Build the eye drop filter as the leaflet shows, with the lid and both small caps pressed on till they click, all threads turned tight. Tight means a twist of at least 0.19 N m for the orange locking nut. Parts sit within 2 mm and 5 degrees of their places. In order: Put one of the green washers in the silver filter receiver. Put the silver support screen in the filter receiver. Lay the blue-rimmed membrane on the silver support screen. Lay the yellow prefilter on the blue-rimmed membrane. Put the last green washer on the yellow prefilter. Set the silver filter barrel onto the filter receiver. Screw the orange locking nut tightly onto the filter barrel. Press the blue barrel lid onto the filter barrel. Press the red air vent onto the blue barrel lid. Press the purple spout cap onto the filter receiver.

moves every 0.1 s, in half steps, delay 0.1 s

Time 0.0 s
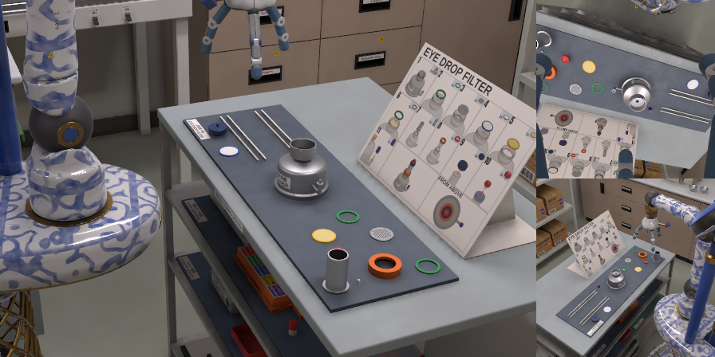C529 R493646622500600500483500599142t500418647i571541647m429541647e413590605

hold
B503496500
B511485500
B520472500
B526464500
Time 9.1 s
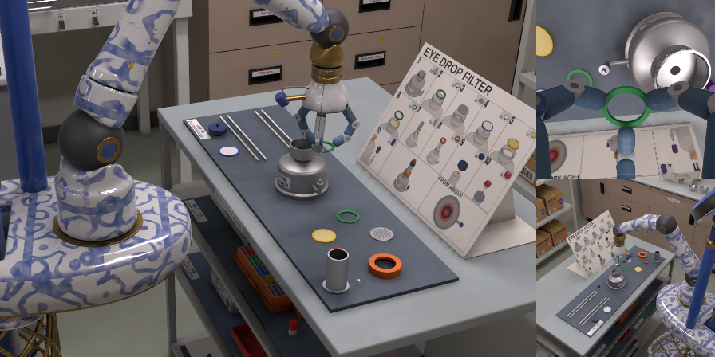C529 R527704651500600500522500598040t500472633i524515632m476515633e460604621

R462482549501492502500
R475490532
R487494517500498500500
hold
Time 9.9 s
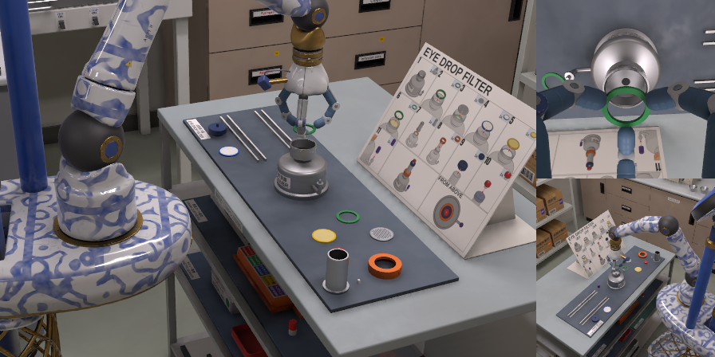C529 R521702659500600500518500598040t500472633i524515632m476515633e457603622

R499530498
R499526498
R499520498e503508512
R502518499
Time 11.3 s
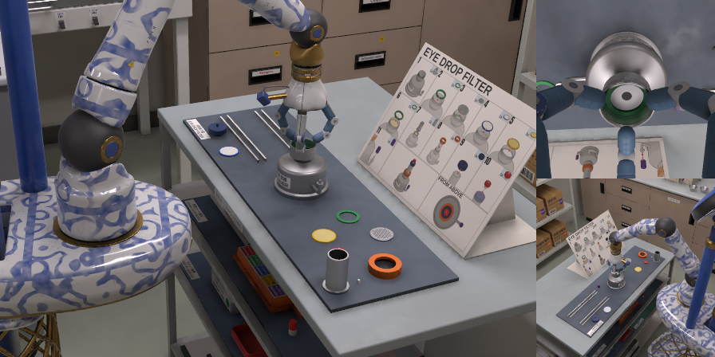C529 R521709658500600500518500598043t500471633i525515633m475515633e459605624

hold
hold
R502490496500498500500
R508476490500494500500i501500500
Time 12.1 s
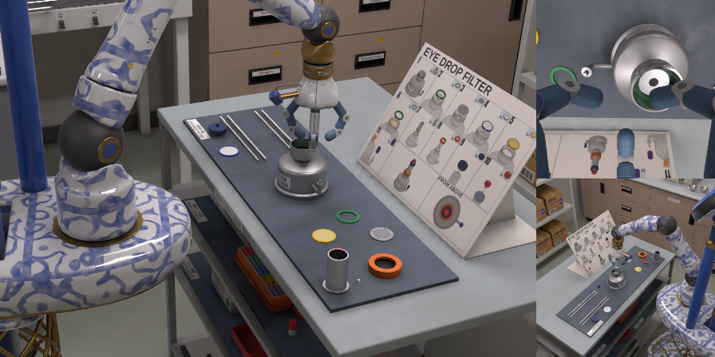C529 R530706648500600500507500600047t500469633i527516633m473516633e463605620

R565536419500480500500
R564544421500480500500
R563550423499480498500
R562552426499480498500
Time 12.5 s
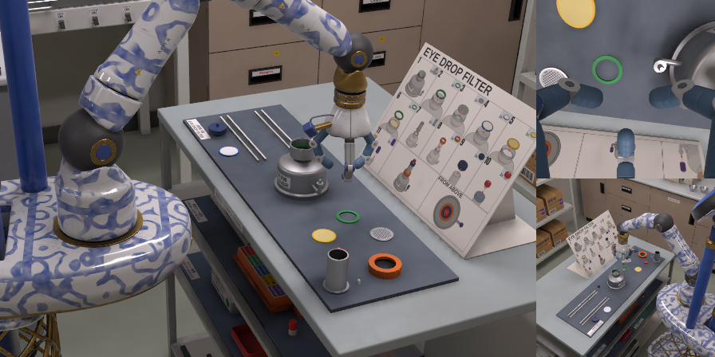C529 R545717629499600500490500599047t500469633i527516633m473516633e475611615

R561550427499482498500
R557546429499482498500
R548538440499484498500e543536483
R535528457500490500500
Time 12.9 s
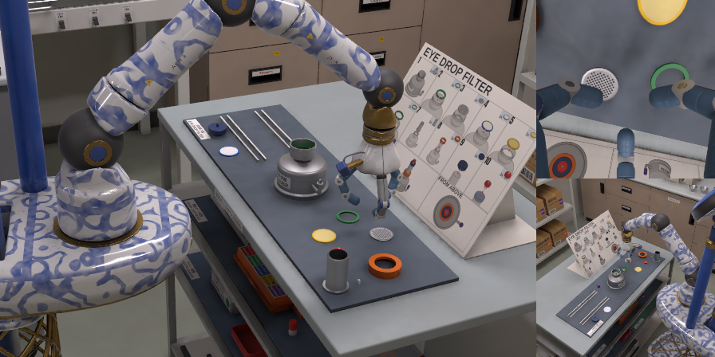C529 R556725616499600500478500598047t500469633i527516633m473516633e487619610

R519516477500494500500
R508506490
hold
hold
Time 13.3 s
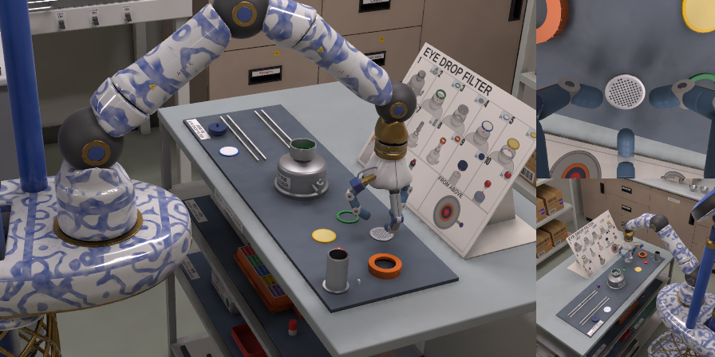C529 R558727613499600500476500597047t500469633i527516633m473516633e489622609

hold
R500512500
R499522498501500497500
R499526498
R499524498
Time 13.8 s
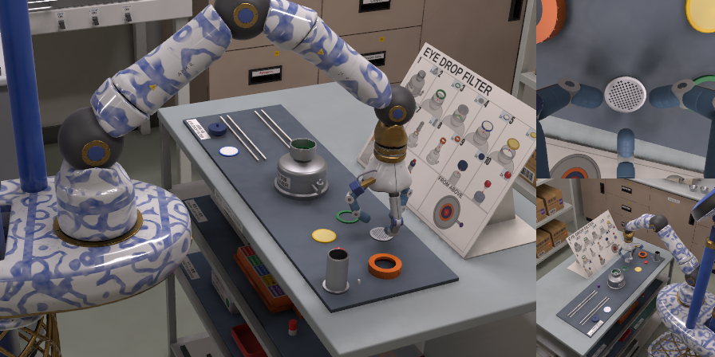C529 R558730613500600500476500597047t500469633i527516633m473516633e490623609

R500522500
R500518500
R500510500
hold
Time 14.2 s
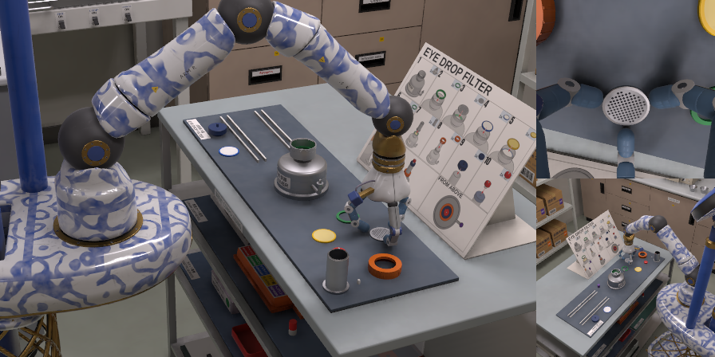C529 R558735613500600500476500597047t500469633i527516633m473516633e491625609

hold
hold
Rt500504500i496497500m504498500
hold
Ri496497500m505497500
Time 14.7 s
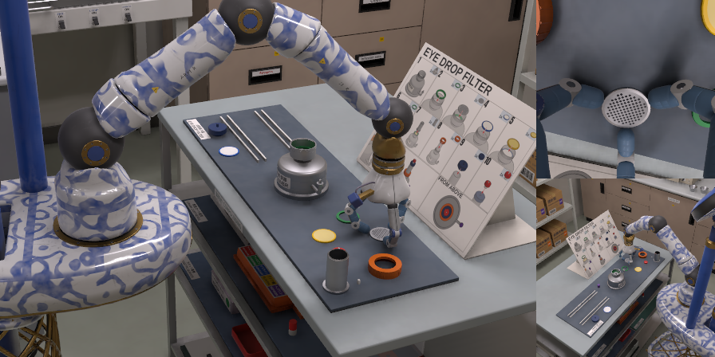C529 R558735613500600500476500597040t500472633i524514633m476514633e491625609

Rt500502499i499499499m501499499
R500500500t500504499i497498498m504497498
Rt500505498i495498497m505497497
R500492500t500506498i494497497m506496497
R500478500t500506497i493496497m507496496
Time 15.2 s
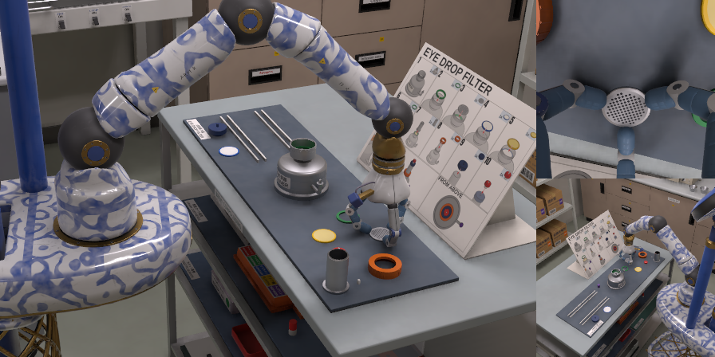C529 R558735613500600500476500597040t500472633i524514632m476514633e491624609

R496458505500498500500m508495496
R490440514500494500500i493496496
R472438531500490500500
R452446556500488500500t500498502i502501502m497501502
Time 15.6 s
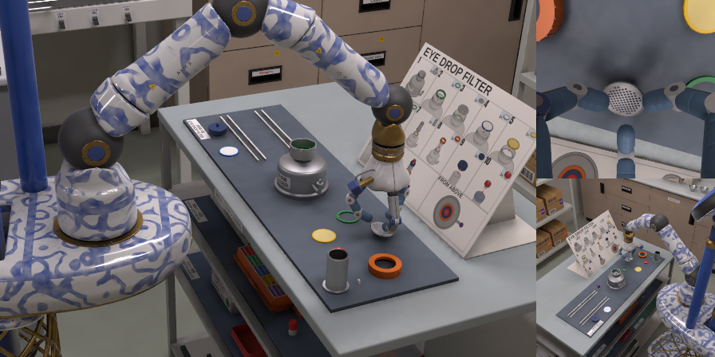C529 R557725615501600500473500596027t500477630i519511630m482511630e486618609

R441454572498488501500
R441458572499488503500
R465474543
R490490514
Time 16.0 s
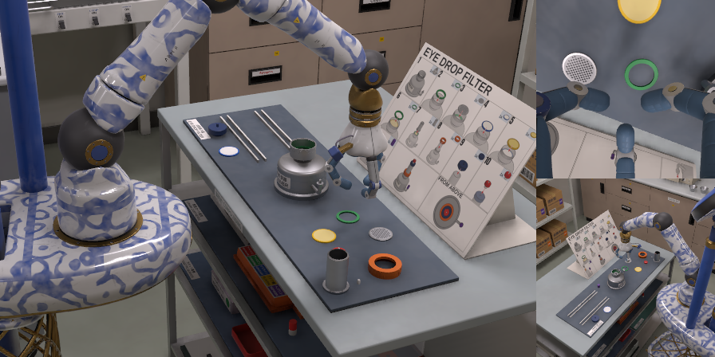C529 R545715629501600500465500594034t500475633i521512632m478512632e476610613

hold
R500500500500500500500t500499500i501501500m499501500
R506506491500498500500t500494500i506503500m495503500
R515514479500494500500t500494500
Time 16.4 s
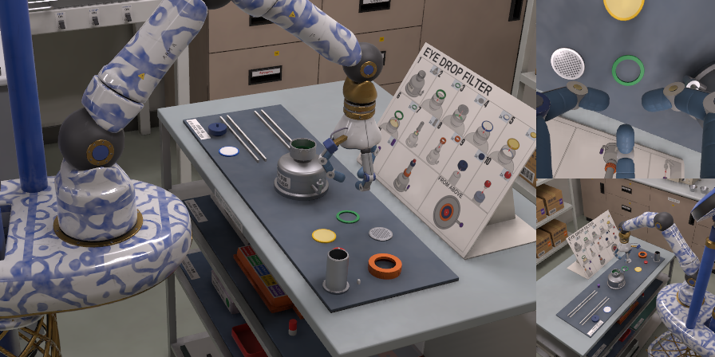C529 R545716629500600500464500593038t500473633i523513632m477513632e477611612

R529526463500490500500
R539536452500486500500
R543540448500486500500
R543538448500486500500
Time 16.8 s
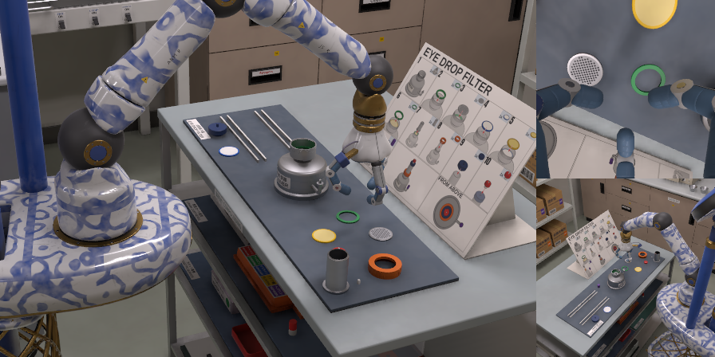C529 R552721621500600500457500590046t500469633i527515632m473515632e484616609

R533530458500488500500
R523520472500492500500
R512510485
hold
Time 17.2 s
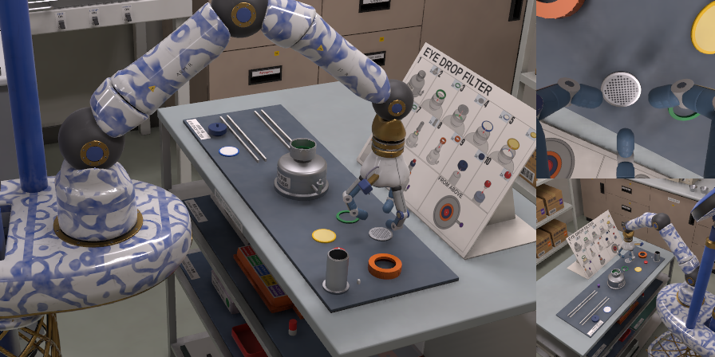C529 R558727613499600500451500587046t500469633i527515632m473515632e490621605

hold
hold
R500510500501500497500
R497522499
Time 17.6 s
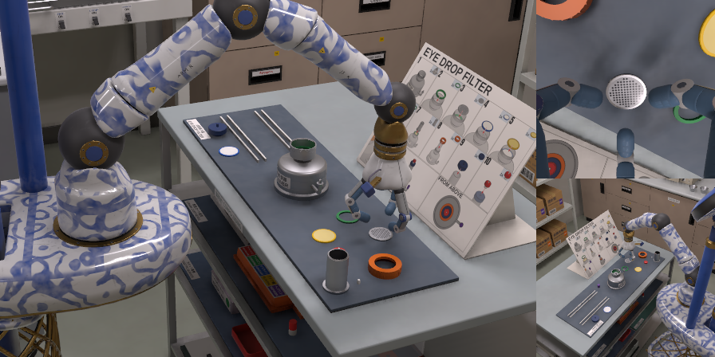C529 R558728613500600500451500587046t500469633i527515632m473515632e490621605

R497526499
R500524500
R500520500
R500518500
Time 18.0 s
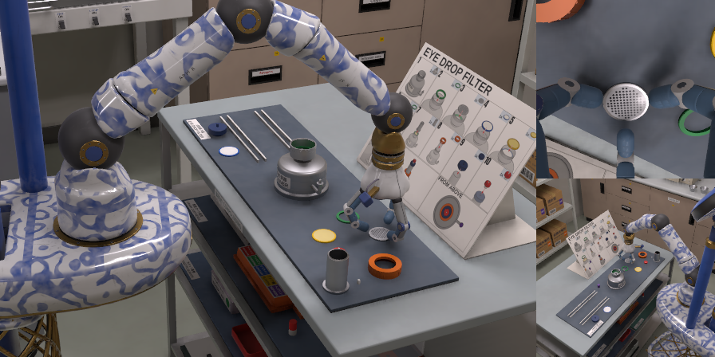C529 R558734613500600500451500587046t500469633i527515632m473515632e491623605

R500510500
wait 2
R500500500
hold
Rt500504500i496498500m504498500
hold
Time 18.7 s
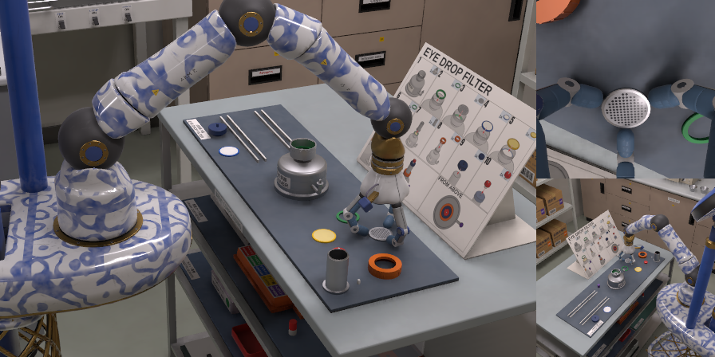C529 R558735613500600500451500587046t500469633i527515632m473515632e492624606

Ri496498500m504498500
Ri499500500m501499500
Rt500503498i496498498m504498498
Rt500506497i493497496m507496496
R500492500t500505498i494497497m506497497
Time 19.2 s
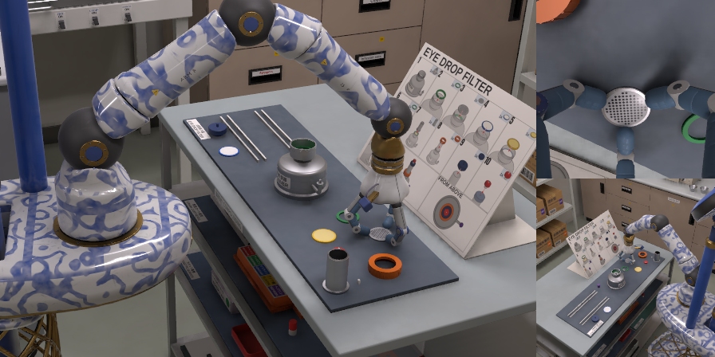C529 R558735613500600500451500587040t500472633i525514632m476514633e492624606

R500476500
R496458505500498500500i494496497
R490442514500496500500
R475438532500494500500m507496496
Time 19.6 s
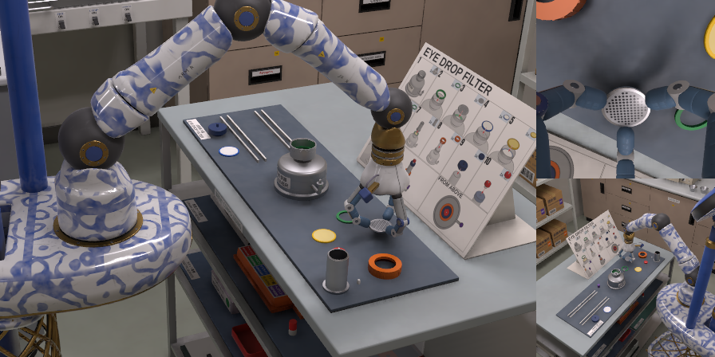C529 R557727614501600500449500586040t500472633i525514632m476514633e488620605

R454446555500494500500t500506497e452458525
R441452572500494500500i493496496
R437454577498494501500
R439456576499494503500
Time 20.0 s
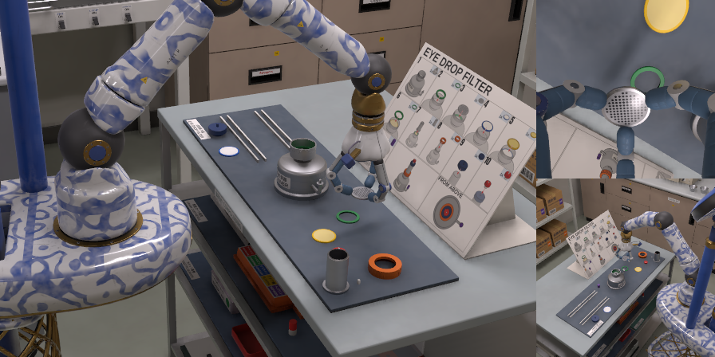C529 R546716628501600500445501584040t500472633i525514632m476514633e477611611

R439456576499494503500
R437458577501494502500
R437460577501494502500
R439464576501494502500
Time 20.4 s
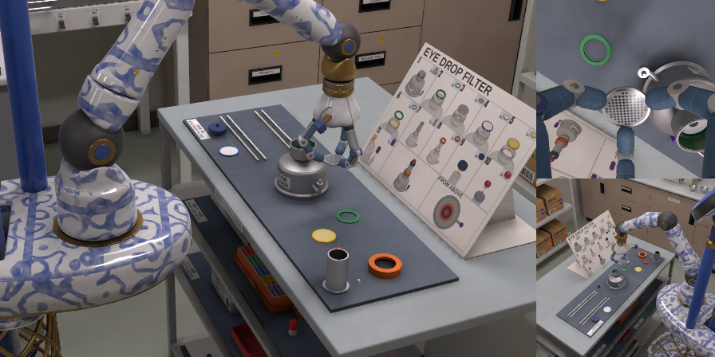C529 R532707644501600500442500581040t500472633i525514632m476514633e467605614

R441468572498494501500
R452474560
R465484543501496502500
R481492523
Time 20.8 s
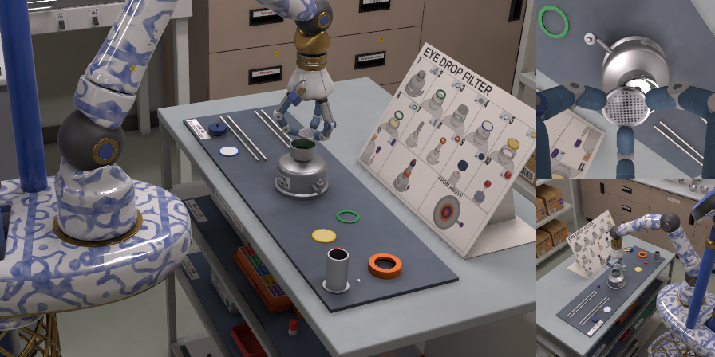C529 R522701657501600499439501579040t500472633i525514632m476514633e460602616

R492496510
R498498504
hold
hold
R502514499
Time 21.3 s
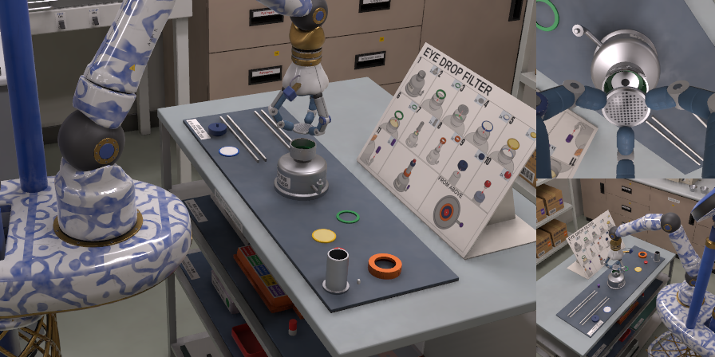C529 R521701659500600500439500579040t500472633i525514632m476514633e460602616

R502526499
R502530499
R499526498
R500522500
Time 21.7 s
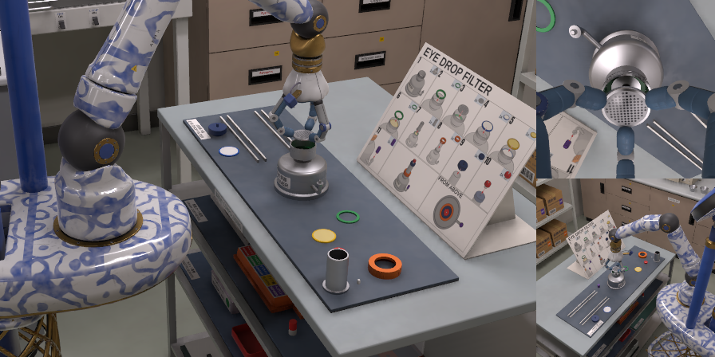C529 R521706658500600500439500579040t500472633i525514632m476514633e462603618

R500520500
hold
hold
hold
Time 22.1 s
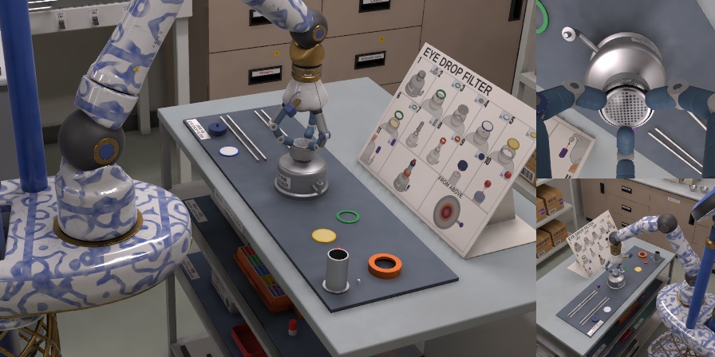C529 R521709658500600500439500579040t500472633i525514632m476514633e463604618

R500500500t500504498i495497497m506497497
Rt500502499i498499499m502499499
Rt500499500i501500500m499500500
Rt500498500i501501500m499501500
Rt500497500i502501500m498501500
Rt500497500i503502500m497502500
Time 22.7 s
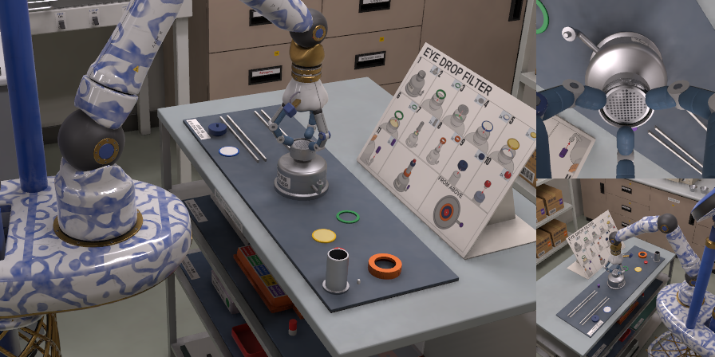C529 R521709658500600500439500579042t500471633i525514632m475514633e463604618

hold
hold
R498498501
R494484506500498500500
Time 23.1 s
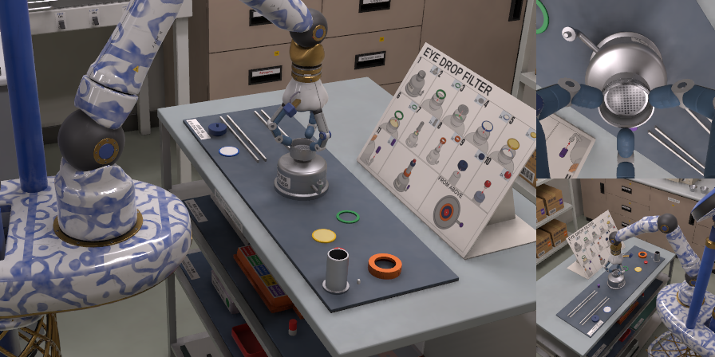C529 R521709659500600500439500579047t500469633i528516632m473516632e463604618

R485472514i499500500
R464478534500496500500e473490510
R442494555500494500500
R431512567500494500500
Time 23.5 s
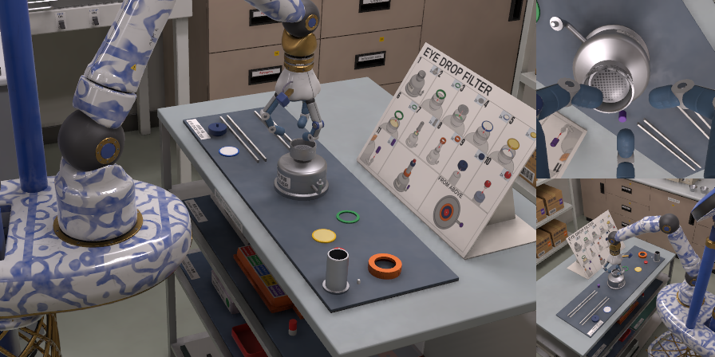C529 R513705666500600500436500577047t500469633i527516632m473516632e458602620

R429526568500492500500
R432540568500492500500
R432550565500494500500
R433554563501494502500
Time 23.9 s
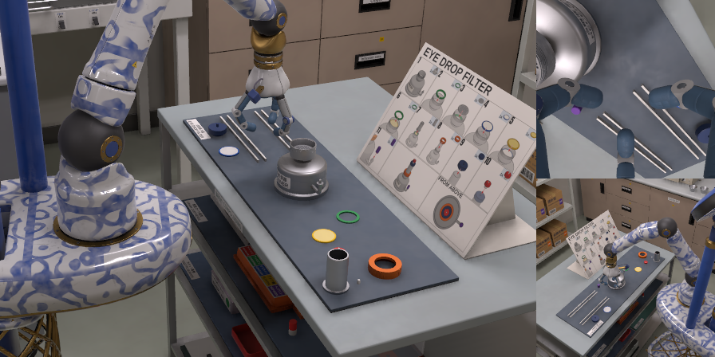C529 R499714680501600499433501574047t500469633i527516632m473516632e455605627

R435552562501494502500
R440550558500494500500
R444546554502494499500
R457534541503494501500
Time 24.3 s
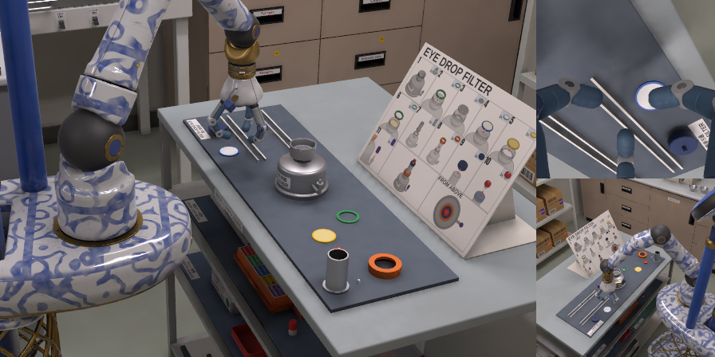C529 R485725692501600499429501571047t500469633i527516632m473516632e454610637

R472522527
R487510513
hold
R500500500
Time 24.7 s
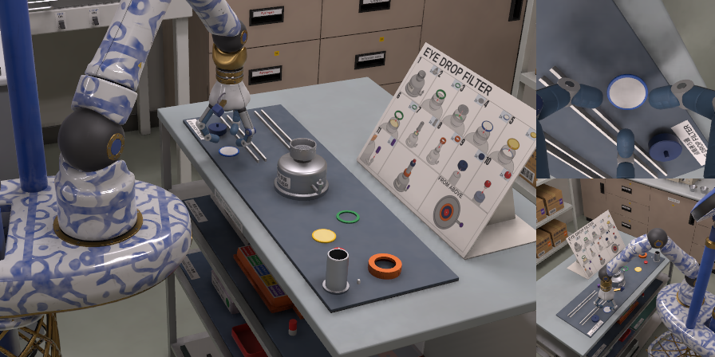C529 R481728696500600500428500570047t500469633i527516632m473516632e453612640

hold
hold
R500510500
R500520500
R500524500
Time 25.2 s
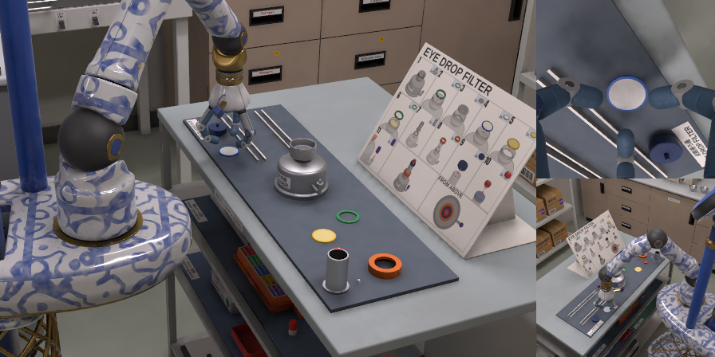C529 R481730696500600500428500570047t500469633i527516632m473516632e454613641

R500524500
R499522498
R500518500
hold
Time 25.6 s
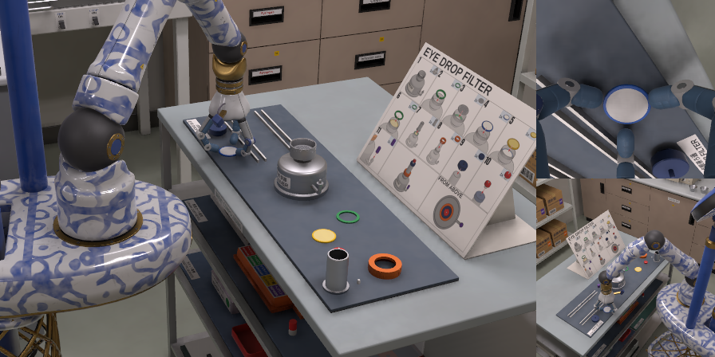C529 R481735696500600500428500570047t500469633i527516632m473516632e455615643

R500502500
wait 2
Rt500504500i496497500m504498500
hold
Ri496498500m504498500
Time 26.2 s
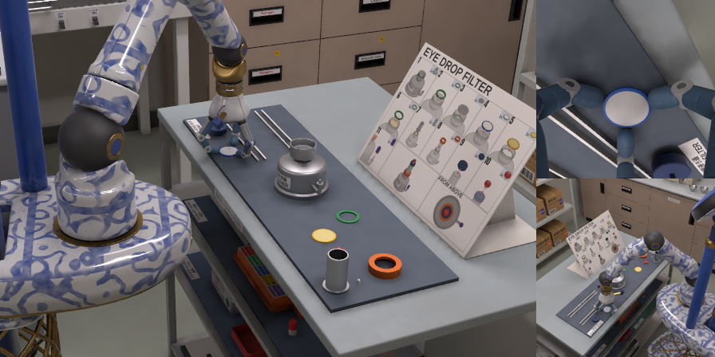C529 R481735696500600500428500570041t500472633i524514632m475515632e455615643

Ri499500500m501499500
Rt500504498i497498498m503498498
Rt500506498i494497497m506496497
Rt500507497i493496496m508496496
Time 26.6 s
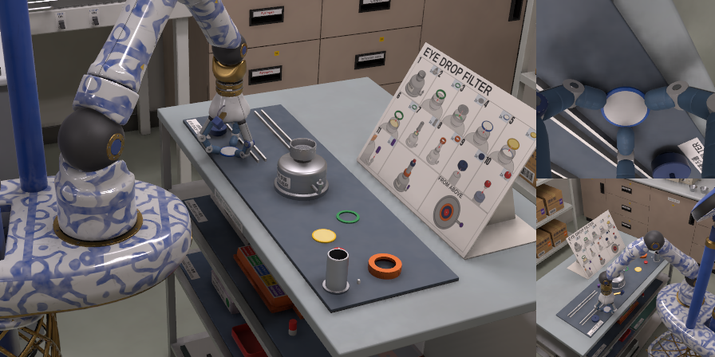C529 R481735696500600500428500570040t500472633i524514632m475514633e455615643

hold
R500492500i493495496m508495496
R500478500
R502460496e484482486
R509444492
